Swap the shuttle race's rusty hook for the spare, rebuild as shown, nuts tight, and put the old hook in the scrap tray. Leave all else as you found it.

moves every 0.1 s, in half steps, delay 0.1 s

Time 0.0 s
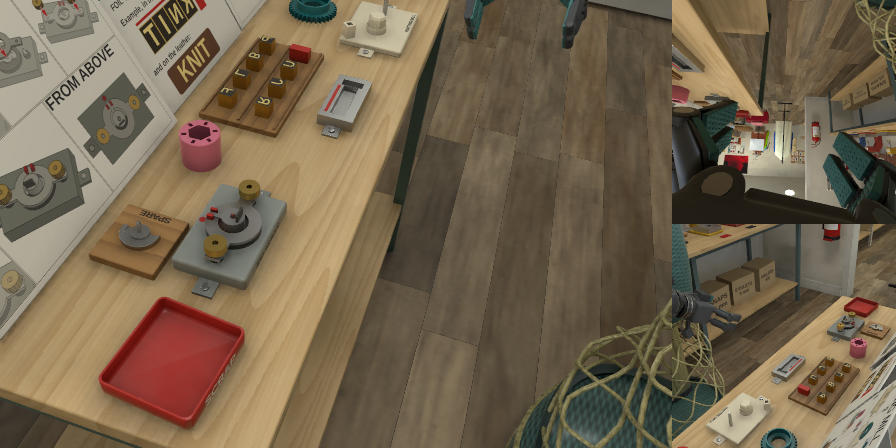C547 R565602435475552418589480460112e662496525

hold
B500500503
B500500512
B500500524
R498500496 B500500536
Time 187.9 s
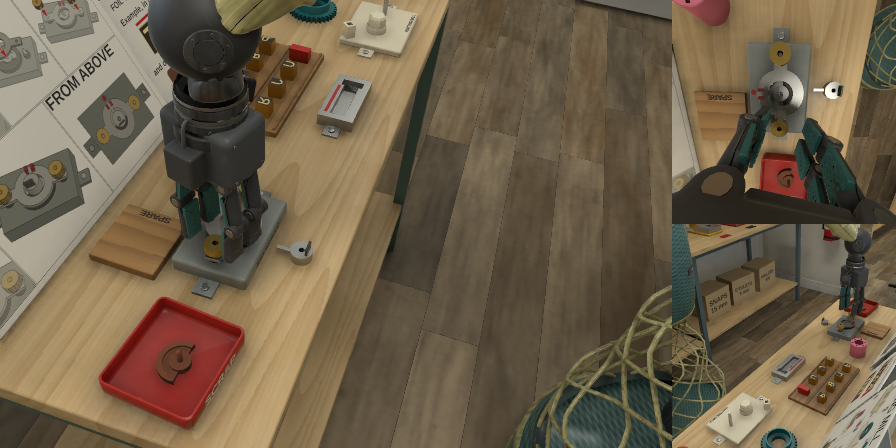C547 R479621362500600500587500451043e569487382

R552496513498400499500e503470581
R557498514500400497500e503474584
R554502514501400498500e500482584
R548504513500400500500
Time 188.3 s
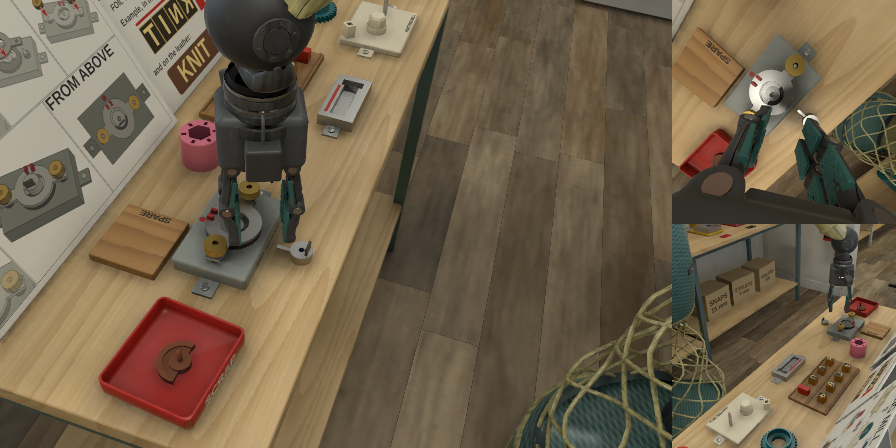C547 R490620365500600500597500524043e570480399

R539510508498398499500
R530518507500404497500
R516524505500422497500e473522557
R509522501501444498500e474522543
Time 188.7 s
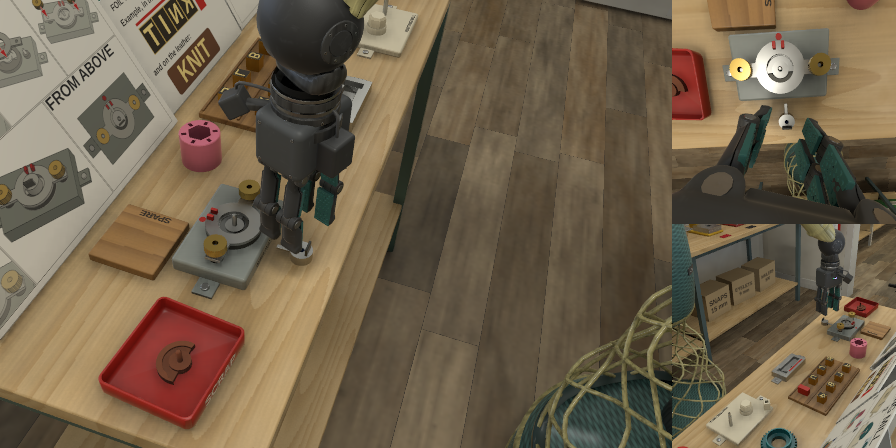C547 R499623367500600500547500588043e566481419

R504516501500470500500e483516520
R503512500e492510504
R500508500
hold
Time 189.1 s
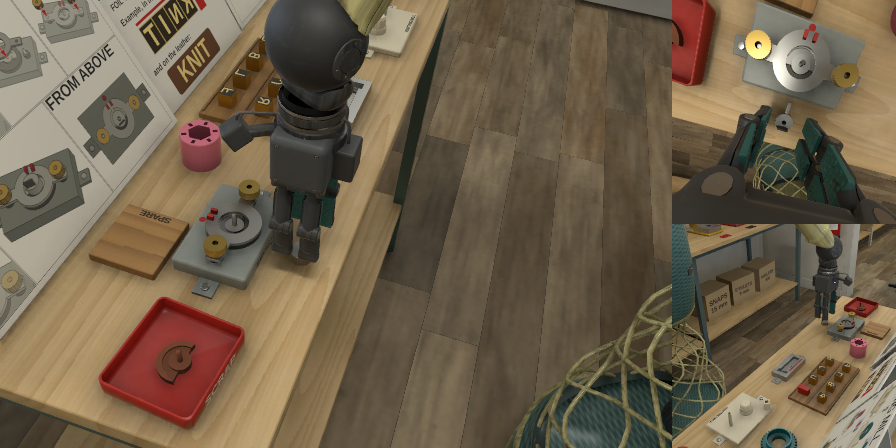C547 R500627367500600500529500596043e564483422

R500500500
hold
hold
hold
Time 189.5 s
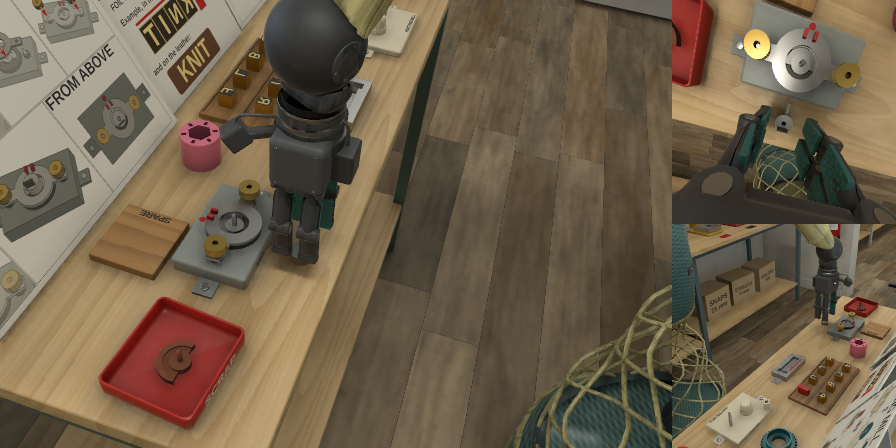C547 R500627367500600500529500596043e564484422

R500506500500500500492
R500512500
R500516500
R500518500
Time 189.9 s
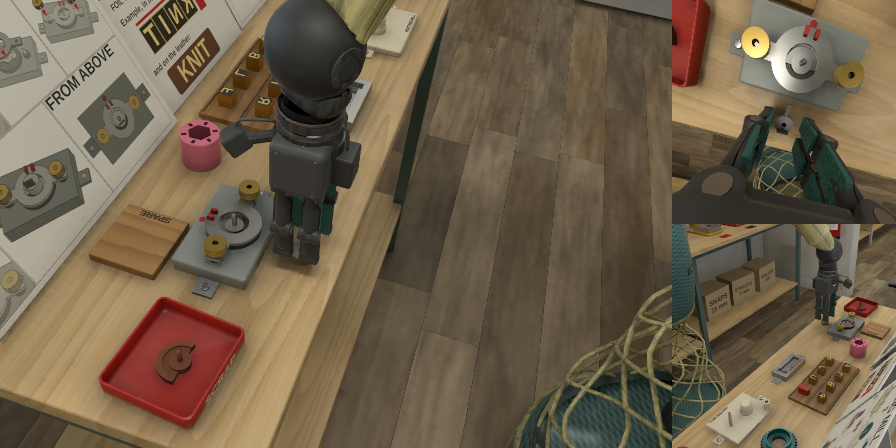C547 R499629367500600500529500596035e563484421

R501518498500498500500
R501518498
R500514500
R500508500
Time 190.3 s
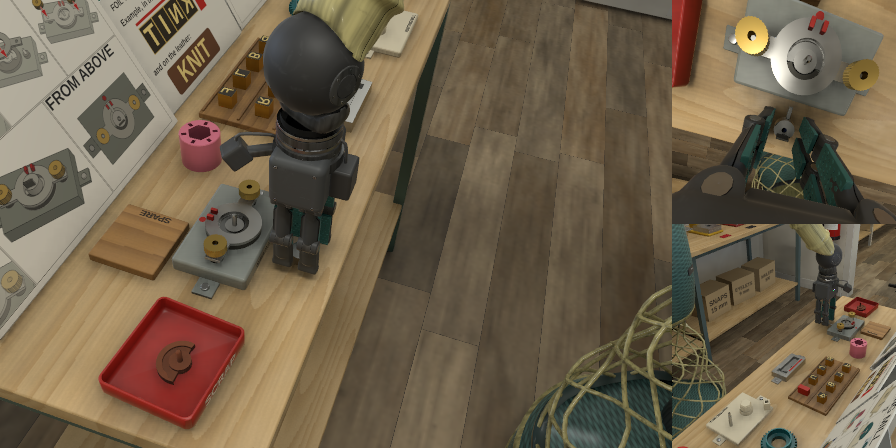C547 R499633367500600500528500596035e561487420

hold
hold
R501498498500500500484
hold
R500500500
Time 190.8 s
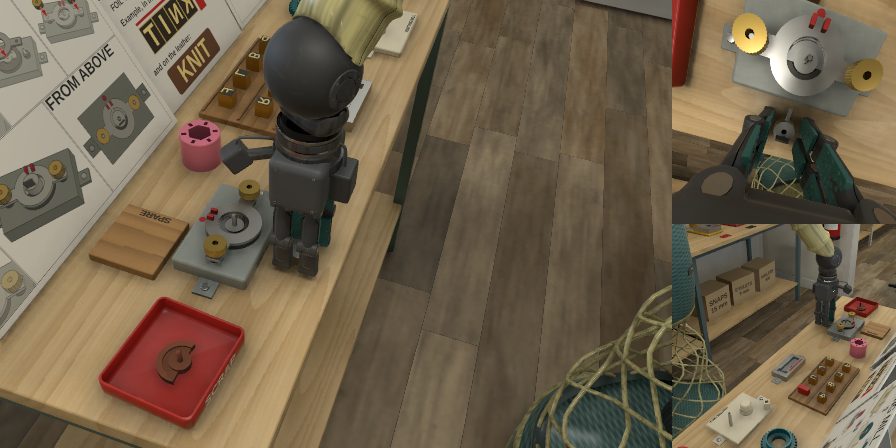C547 R499634367500600500528500596033e561487419

hold
hold
R500500500500500500493
hold
hold
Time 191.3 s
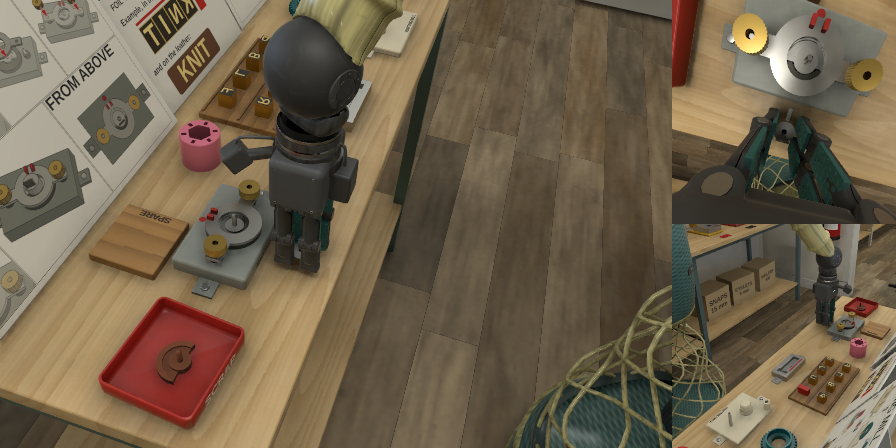C547 R499634367500600500528500596024e561487419

R501496498
R501490498
R500484500
R500476500500500500504
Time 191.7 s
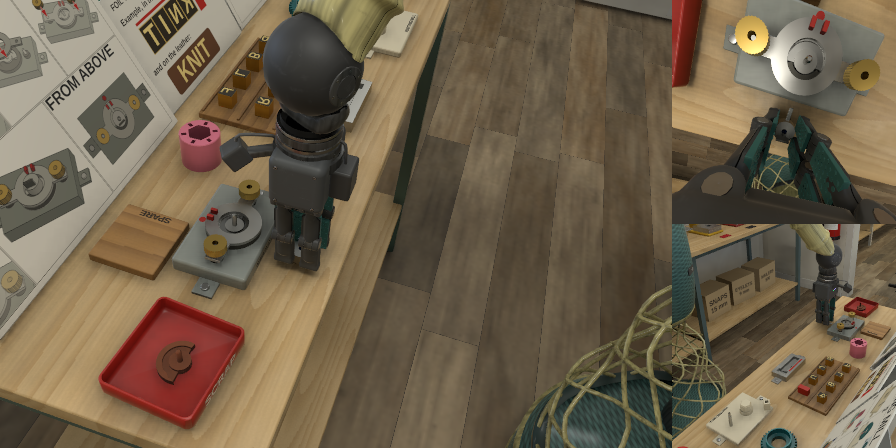C547 R499632367500600500528500596023e562486420

R497462500
R489450502
R464446509e506494526
R442452515e492506529
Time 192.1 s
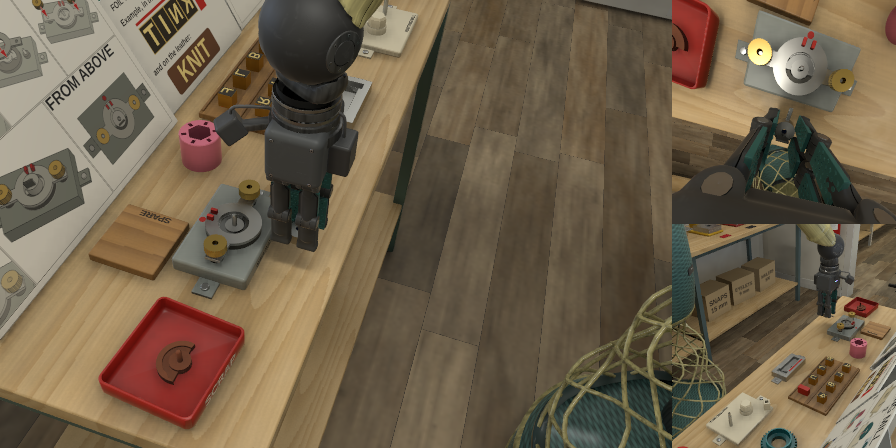C547 R497623368500600500528500596023e565483422

R433474518e480520520
R435494515500502500500e476528510
R447506511e476526502
R464510509e481520499
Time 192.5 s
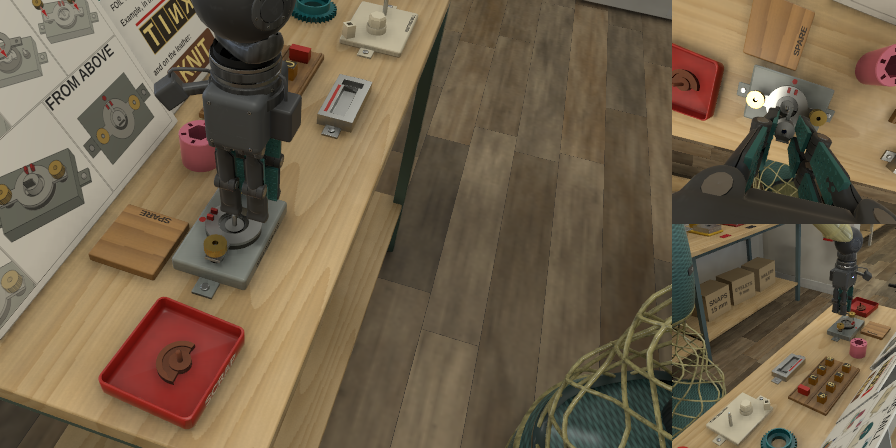C547 R482619372501600500529500596024e560488427

R482512504e488512499
R494512501
hold
R501502498
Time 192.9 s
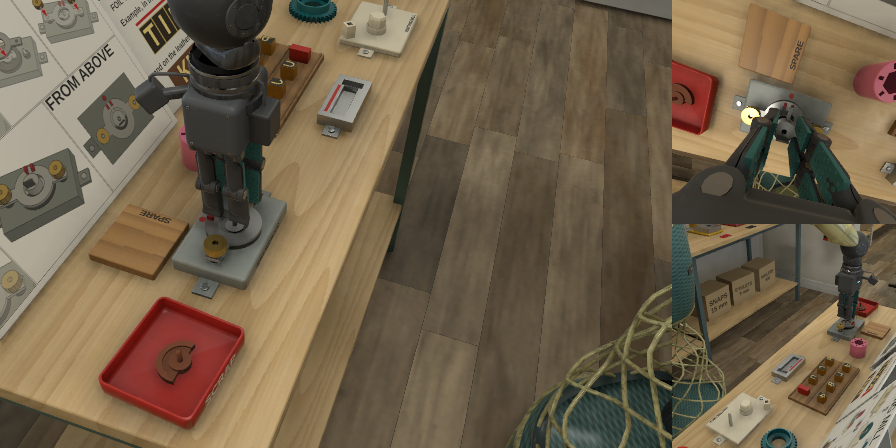C547 R480621372501600500529500596024e558490427

hold
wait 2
R501502498
R501506498
R501508498
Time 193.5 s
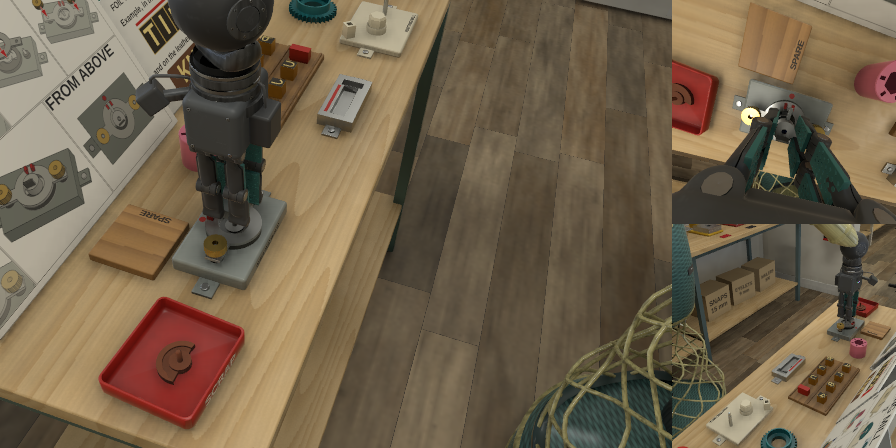C547 R480622372500600500529500596024e558490426

R500508500
R502512501
R500516500
R500516500
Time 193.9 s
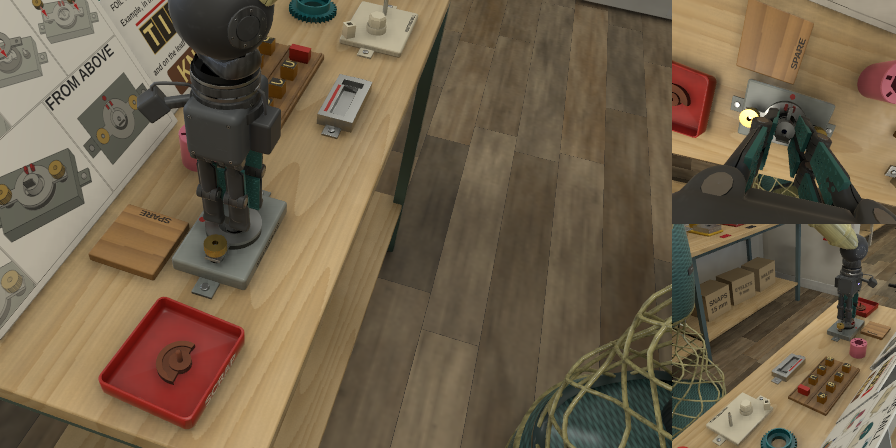C547 R480624372500600500529500596024e557491426

R500512500
R500508500
R500504500
hold
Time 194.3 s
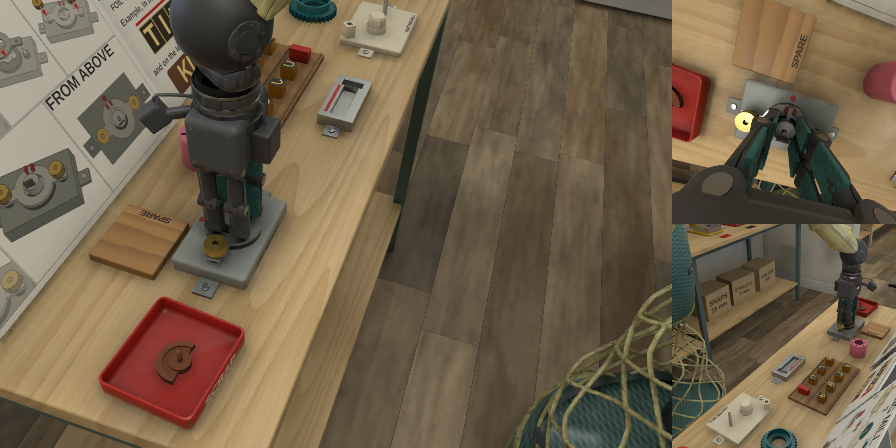C547 R480627372500600500529500596024e556492425

hold
R500502500500500500511
hold
hold
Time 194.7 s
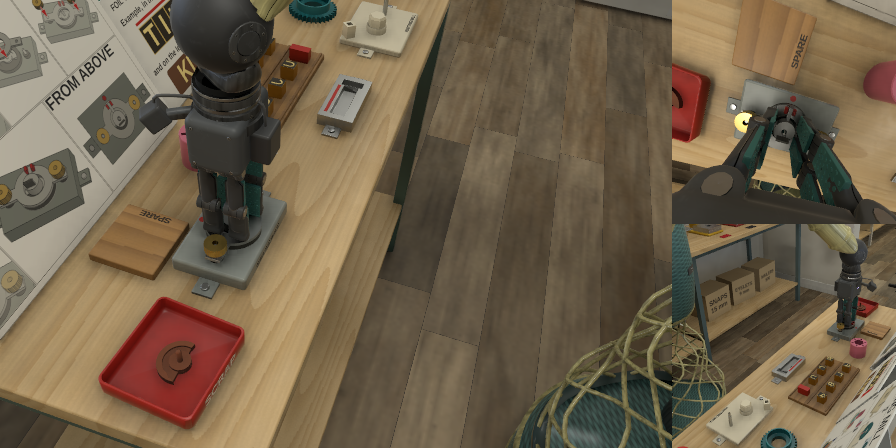C547 R480627372500600500529500596035e556493425

hold
hold
R501494498
R501490498
R500484500
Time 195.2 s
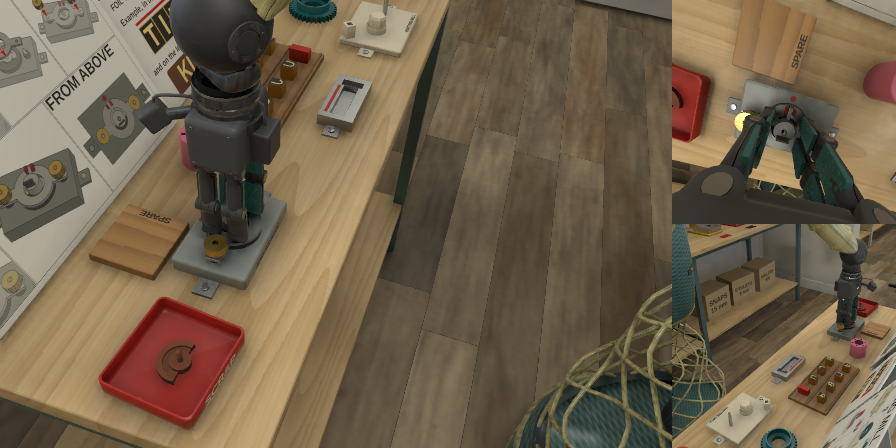C547 R480626372500600500529500596035e556492425

R500480500
R500478500
R503472500499500504540
R506464499497500510540e528470513
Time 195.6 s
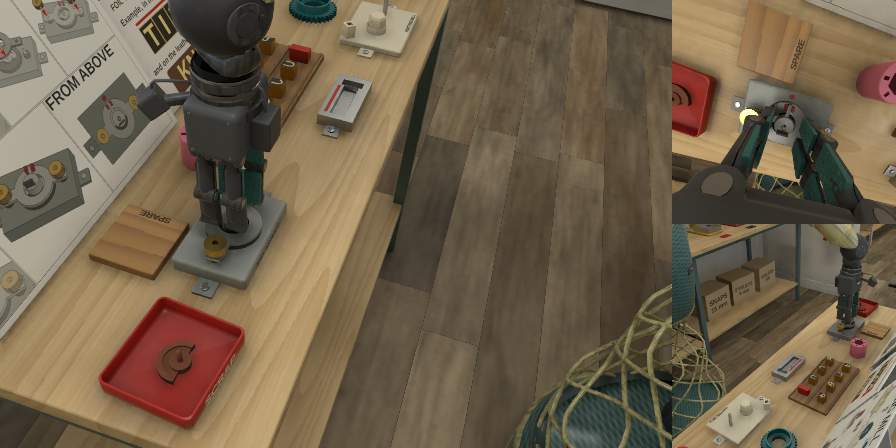C547 R480622372500600500529500596035e557490426

R513454502494500518540e543456516
R524448508494500525540e562438513
R536444509493500527536
R541448508493500527500
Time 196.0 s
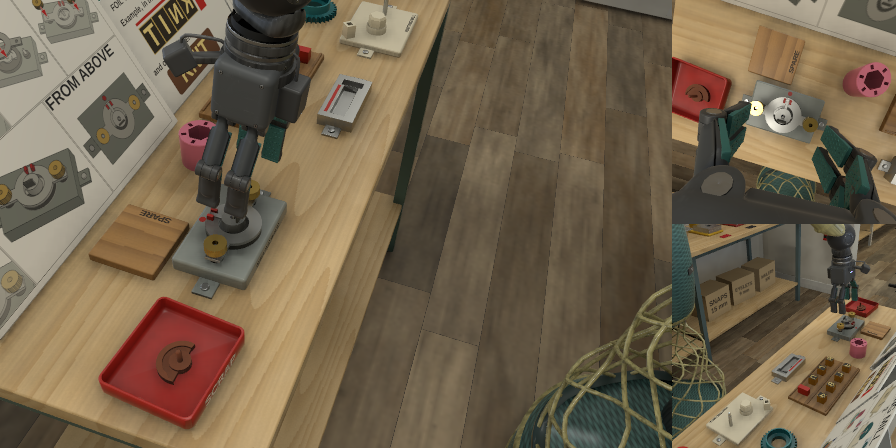C547 R485610374482598495528510595110e571477429

R537458510494500528500
R531468508493500530500
R525476506494500525500
R519482504494500518500
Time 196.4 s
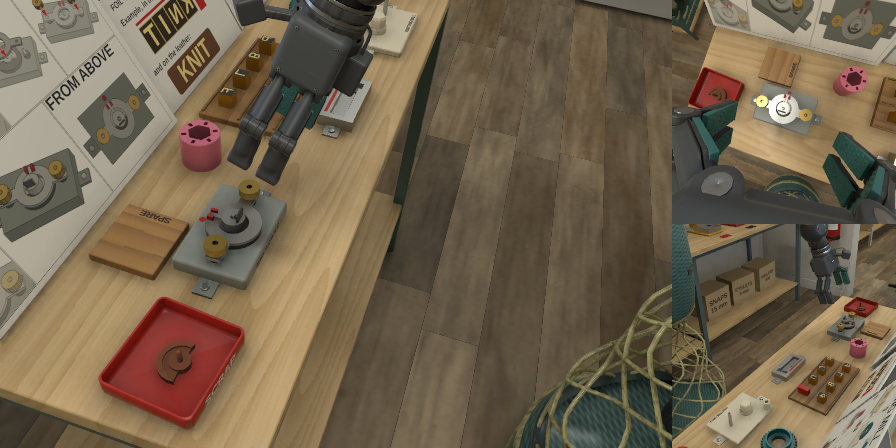C547 R491603375463593490525520595112e584467424

R510490503497500510500
R503496502499500504500
hold
hold
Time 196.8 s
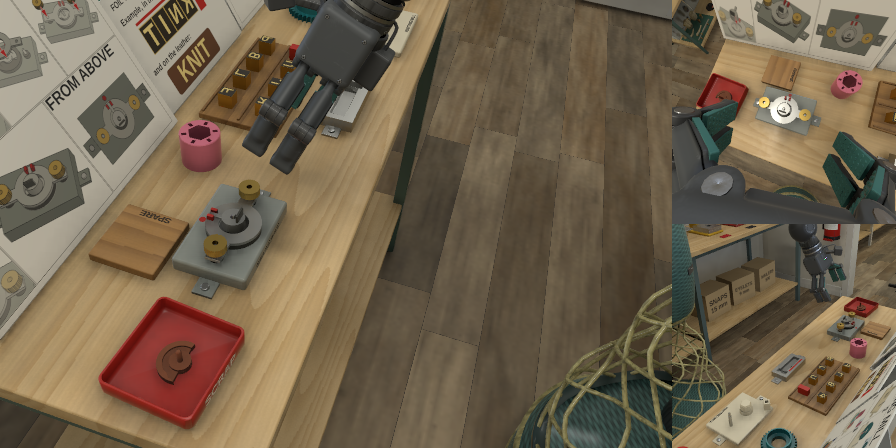C547 R493601376457589488524524594112e592462419

hold
hold
hold
hold
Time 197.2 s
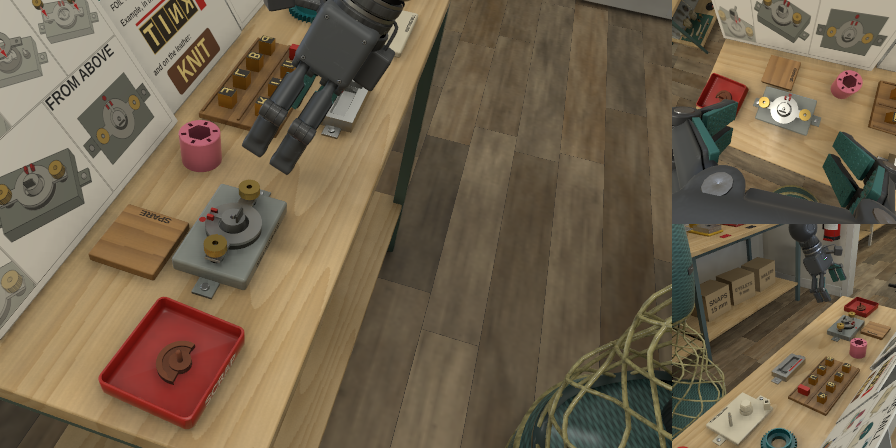C547 R493601376457590489524523594112e592462419

hold
hold
hold
hold
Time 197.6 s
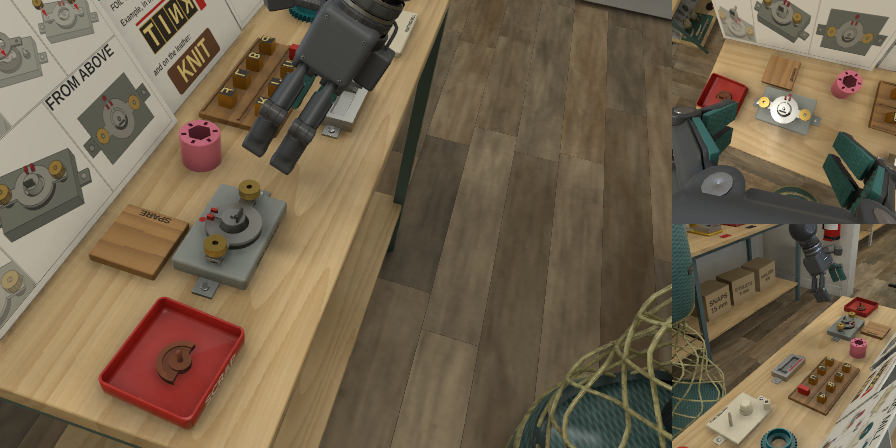C547 R493601376457590489524523594112e592462419

done
